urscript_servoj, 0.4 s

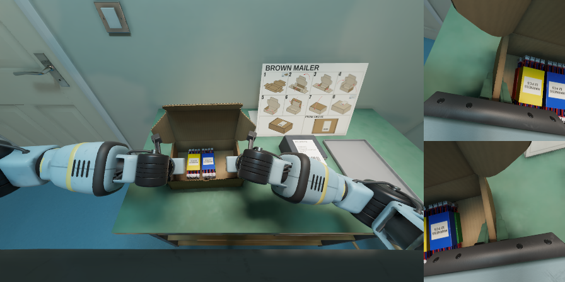R joints 76 31 -71 122 24 -95 73, 488 -97 30, 57 2 -82, 4 -100 0, 9. L joints 101 39 -99 126 35 -84 96, 477 143 29, 56 2 -83, 4 -100 0, 9. Torso joints 401. Base. Head 0 50. Camera 193 0 502, 65 0 -76, 0 -100 0
servoj([1.3248, 0.5328, -1.2329, 2.1246, 0.4120, -1.6600, 1.2700]) # right
rq_move(233) # right
servoj([1.7702, 0.6880, -1.7284, 2.2029, 0.6027, -1.4734, 1.6675]) # left
rq_move(233) # left
set_torso([0.401])
set_base([0.000, 0.000, 0.0000])
set_head([0.0015, 0.8676])

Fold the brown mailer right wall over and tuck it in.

servoj([1.3773, 0.5350, -1.2189, 2.1697, 0.4629, -1.7117, 1.2664]) # right
rq_move(161) # right
servoj([1.8025, 0.7006, -1.6932, 2.2567, 0.6432, -1.5215, 1.6738]) # left
rq_move(162) # left
set_base([0.000, 0.000, -0.0003])
